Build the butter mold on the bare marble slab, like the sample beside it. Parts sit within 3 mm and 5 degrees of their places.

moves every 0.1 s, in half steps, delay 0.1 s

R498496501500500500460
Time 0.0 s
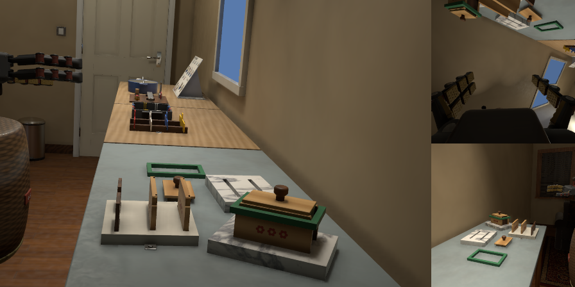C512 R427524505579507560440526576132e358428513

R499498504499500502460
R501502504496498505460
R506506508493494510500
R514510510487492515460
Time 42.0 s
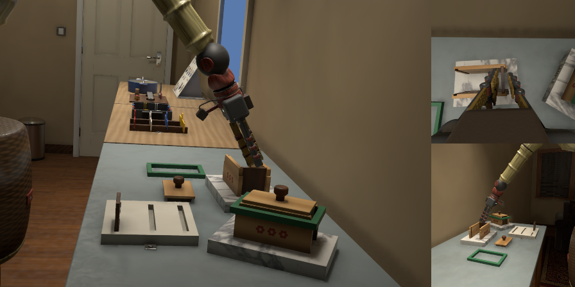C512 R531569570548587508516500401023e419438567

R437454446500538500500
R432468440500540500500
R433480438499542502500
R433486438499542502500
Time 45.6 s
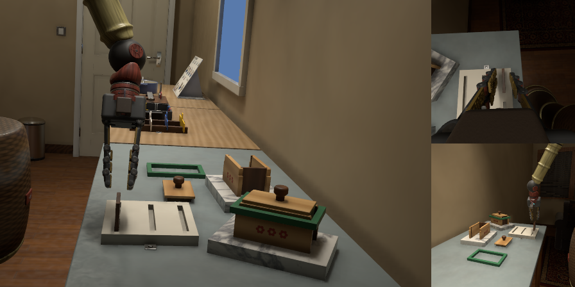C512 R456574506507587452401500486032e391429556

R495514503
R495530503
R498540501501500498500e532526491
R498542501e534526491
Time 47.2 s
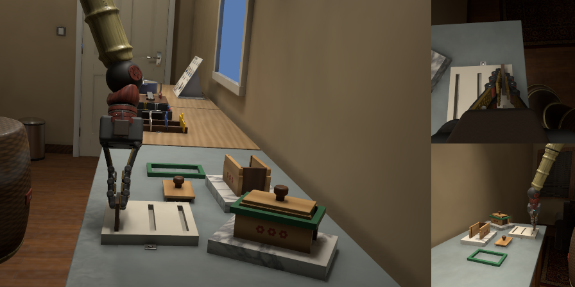C512 R456586506508588453401501486007e398436553

hold
hold
hold
hold
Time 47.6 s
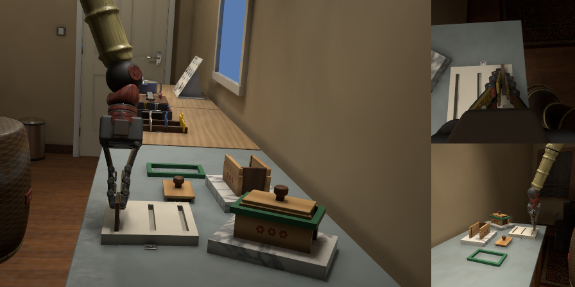C512 R456586506508588453401501486007e398436554

R498486501
R499472504
R505448510500496500500
R513432520500490500500
R532426545500478500500
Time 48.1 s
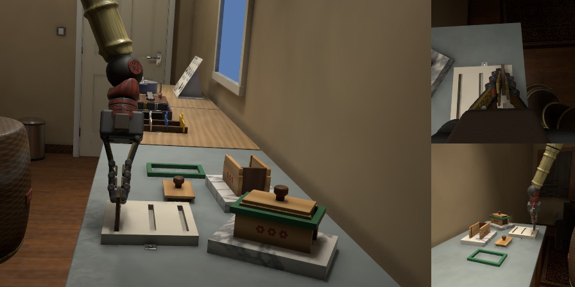C512 R457577508509588453401502483007e393430556

R546432568499466502500
R559444582499460502500
R560454585499458502500
R560462585502458501500
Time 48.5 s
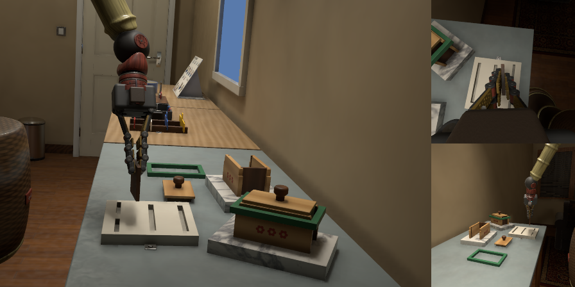C512 R466567521518588455407500463007e388425563

R560466585502458501500
R558472584502458501500
R560474585500458500500
R560476585500458500500
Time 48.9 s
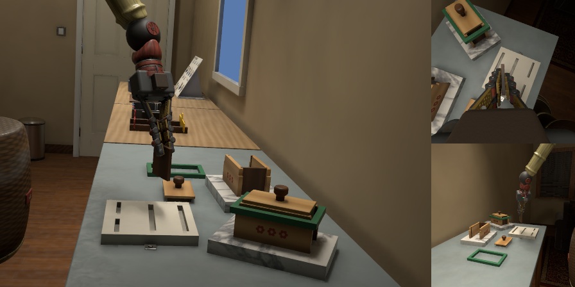C512 R480560540531588463424499435007e388422568

R560478585500458500500
R560480585500458500500
R558482584502458501500
R561482583502458499500
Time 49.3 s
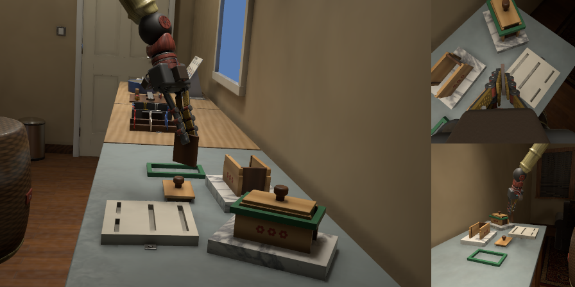C512 R492556557539588472445498416007e390422572

R561484583502458499500
R558486584500456500500
R558488584500456500500
R558490584501458498500
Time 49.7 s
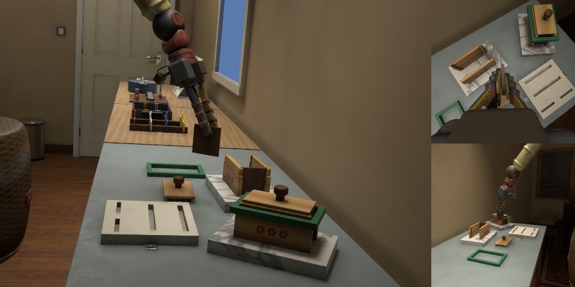C512 R504554574545588485472498404007e395423575

R561490583501458498500
R559494582500458500500
R559496582500458500500
R554502577502460499500
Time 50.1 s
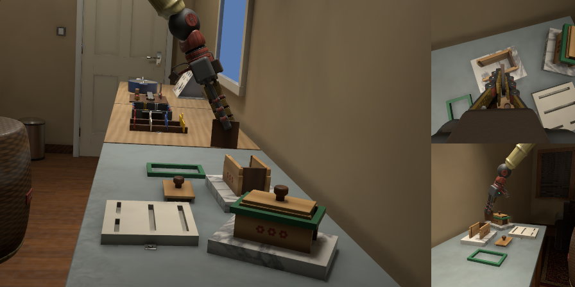C512 R517553591547588497500497400007e403426579

R548506569502464499500
R537514551502472499500
R525520535501480498500
R511522518
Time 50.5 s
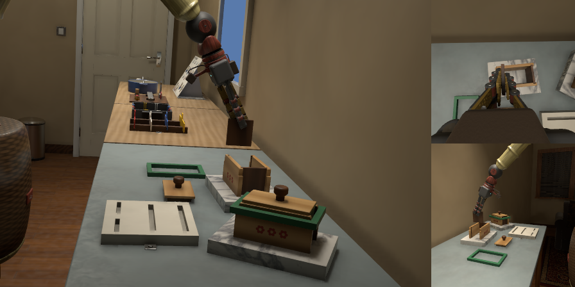C512 R525555602547588507519497402007e410431582

R503518505
R497510497
hold
R497498497
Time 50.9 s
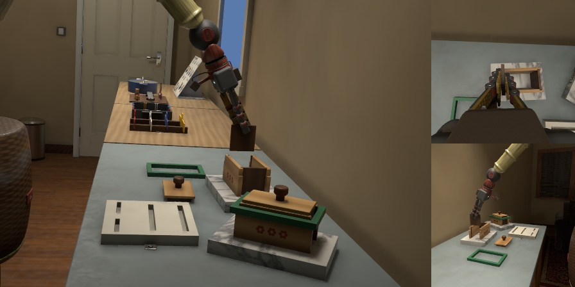C512 R526559604548587508521497402007e411432582

hold
hold
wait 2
R497496495
hold
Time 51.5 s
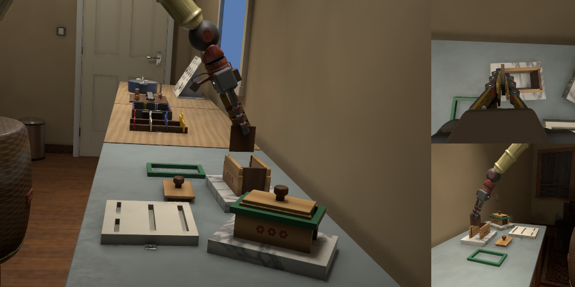C512 R526559604548587508521497402007e412432583

hold
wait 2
R499498498502498501500
R499502498504498501500
R499504498504500499500
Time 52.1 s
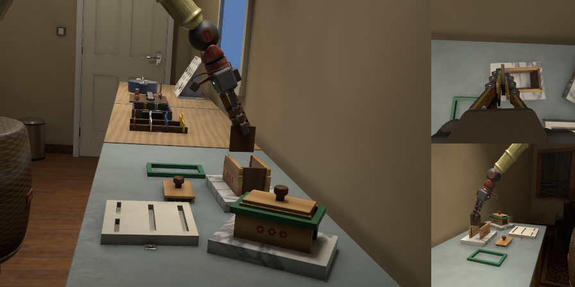C512 R526559604547588509522498402007e412433582

R499506498
R499506498502500501500
R499506498
R499506498
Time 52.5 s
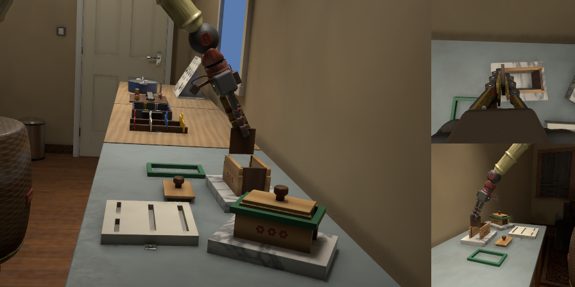C512 R526561604547587510522500402007e413433582

R497508497
R496508499
R496506499
hold
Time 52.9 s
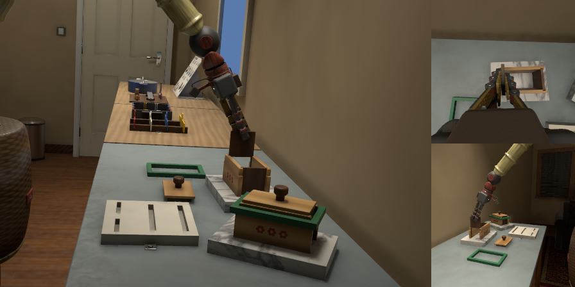C512 R526564604547587510522500402007e414434582

hold
hold
R499502498
R499508498501502498500
R499520498
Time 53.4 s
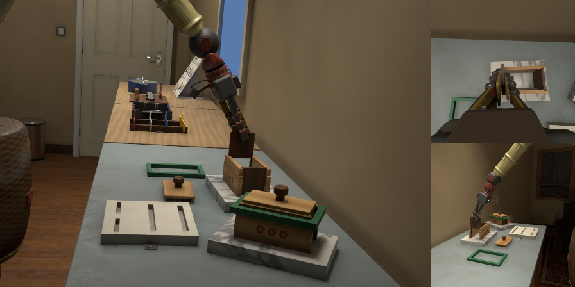C512 R526565604548587510521500402007e415435582

R499528498
R497536497
R497538497
R497538497
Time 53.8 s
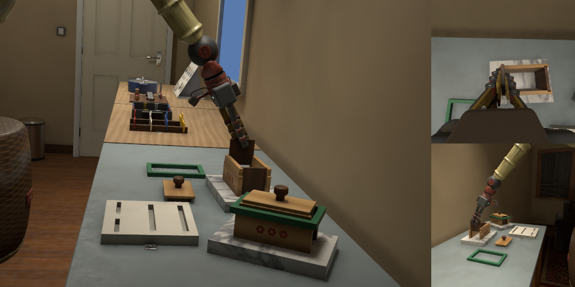C512 R526572604548587510521500402007e418438583

R499534498
R497530497
R497526497
R497518497
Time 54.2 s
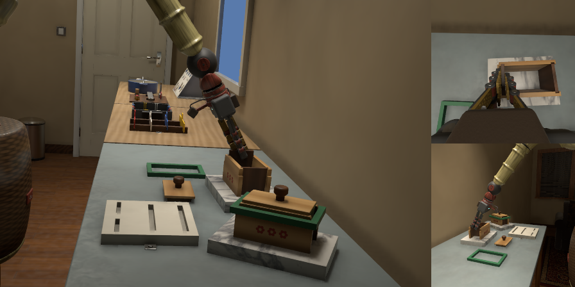C512 R526579604548587510521500402007e421442583

R499508498
R499500498
hold
hold
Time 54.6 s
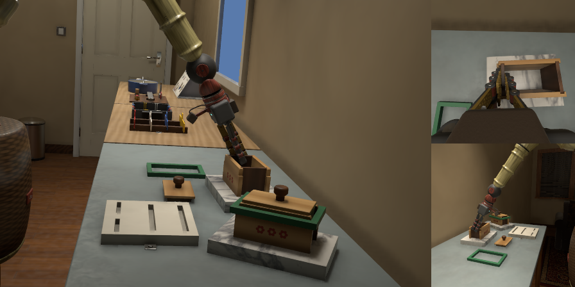C512 R526581604548587510521500402007e422443584

R499498498500500500516
hold
hold
hold
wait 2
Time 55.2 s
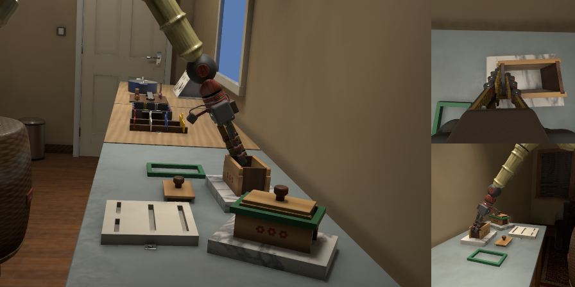C512 R526581604548587510521499402022e422443584

hold
hold
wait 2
R498486499
R496470499
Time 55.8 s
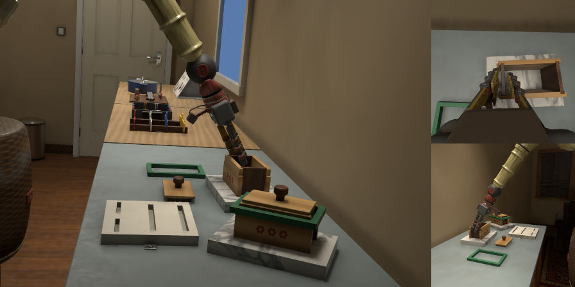C512 R526580604548587510521499402023e422443584

R496444501
R489428503502500501540
R465430521502500501540
R440450540502502499540
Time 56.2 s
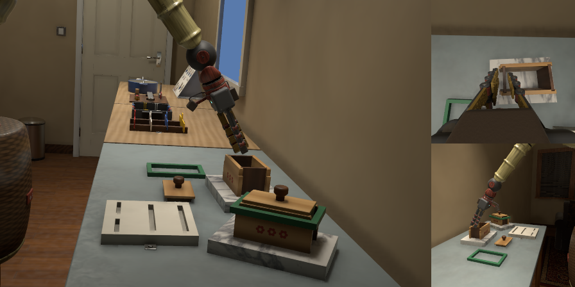C512 R522567606548587511521500402023e415436583

R417480561502504499540
R409504567504504499540
R412522563504504499540
R421530556504504499540
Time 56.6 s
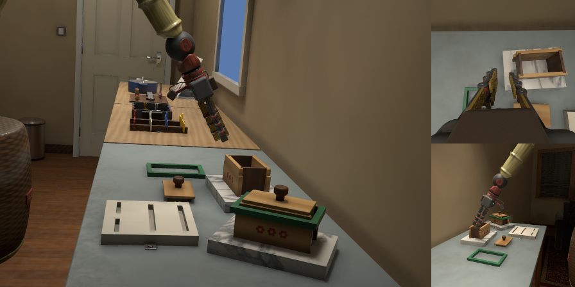C512 R507568618549586511519502402037e405431589

R421536554502504499540
R416542556502504499540
R412554557504504499540
R415562554504504499540
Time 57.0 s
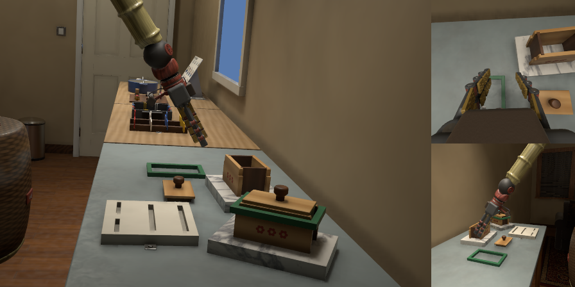C512 R490578632551585512515504401077e391440592

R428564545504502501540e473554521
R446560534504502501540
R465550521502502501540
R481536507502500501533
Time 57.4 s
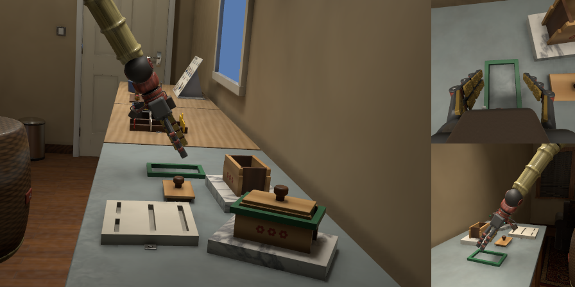C512 R480589638551585512514505401112e385451594

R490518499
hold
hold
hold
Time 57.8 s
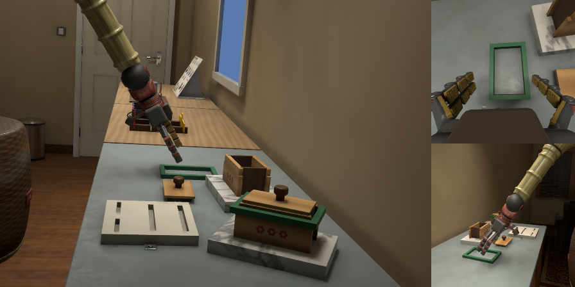C512 R480591638551585513514506401132e385453594

hold
R509494497
R523490492500502500500
R543486488501502498500
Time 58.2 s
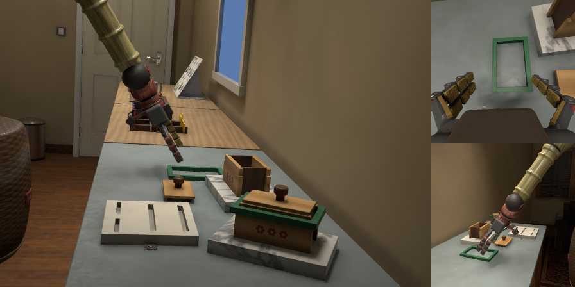C512 R483590638551585512514506401132e387453595

R555486485501502498500
R557490486501502498500
R547496489
R525504493499502498500
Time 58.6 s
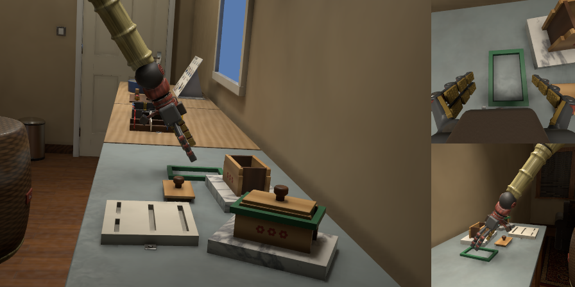C512 R494590636552585512513506401132e394452595

R507506496
hold
R497498497
hold
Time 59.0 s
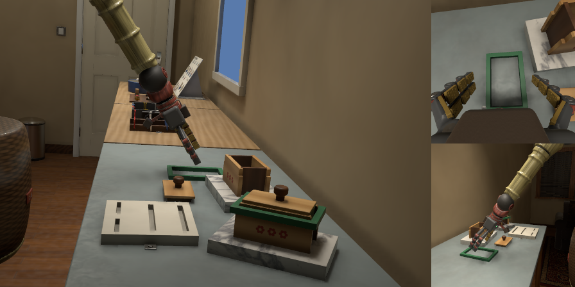C512 R494590635553584511512505401132e394455595

R499500498
hold
R502500499
R509502497502500501500
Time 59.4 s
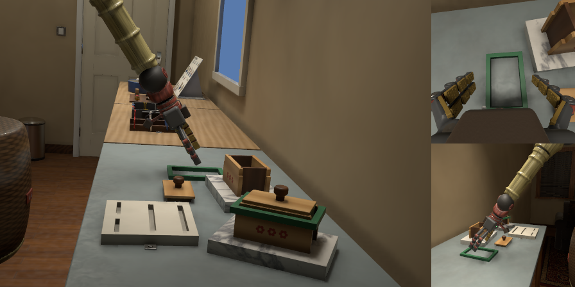C512 R495591635553584511512505401132e395455595

R512512493
R511526493
R504536495
R499536498
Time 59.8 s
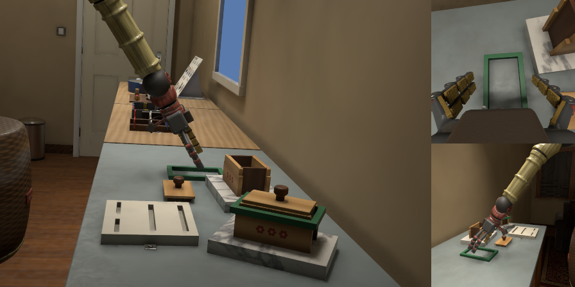C512 R497596635552585512512506401132e398459596

R496530499500500500496
R496520499
R499510498
R499502498
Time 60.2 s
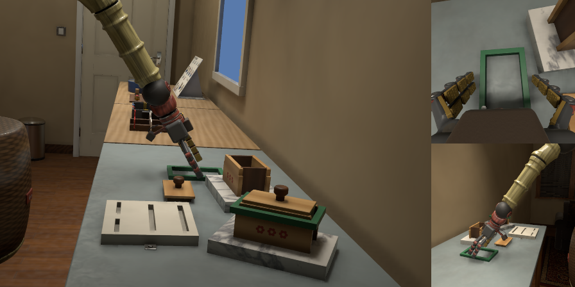C512 R497602635552585511512506401131e398464596

hold
hold
R497496497500500500475
hold
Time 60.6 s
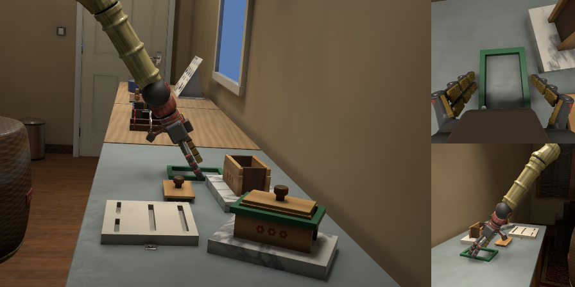C512 R497601635552585511512506401125e398464596

hold
hold
hold
hold
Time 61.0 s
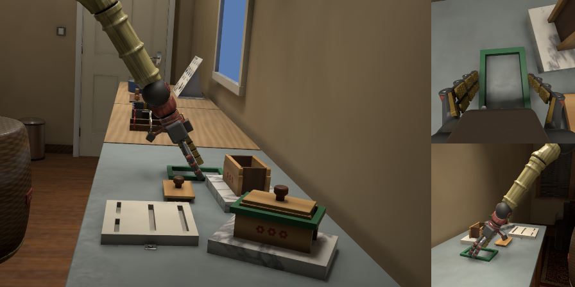C512 R497601635552585511512506401115e398464596

hold
hold
hold
hold
R498488499
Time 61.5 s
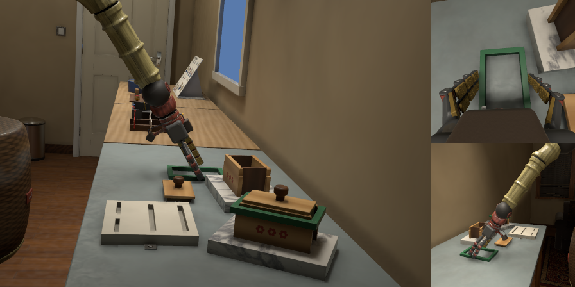C512 R497601635552585511512506401115e398464596

R499472498
R501444496500502500500
R503420490500506500500
R510400480500516500500
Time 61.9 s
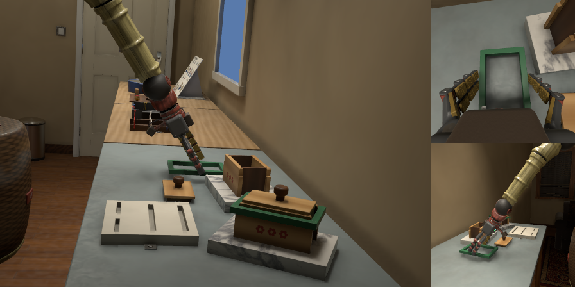C512 R497590634553584510510506401115e397456596

R517392470500526500500
R527400460500534500500
R530418455500538500500
R533436452500542500500
